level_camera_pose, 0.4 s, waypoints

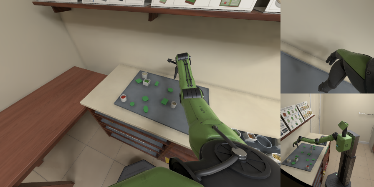R 315 494 662, 0 100 -1, 55 1 84, 74, tips 15 2 125, 24 91 125, 6 91 125, -10 40 66. Base. Head -18 48. Camera 592, 0 74 67, 100 0 0
R579624416500600499555501584074t500500500i500500500m500500500r500500500 B500500500 E500500

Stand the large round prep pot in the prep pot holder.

R579624415500600499555500583074t500501500 B523502610 E501500
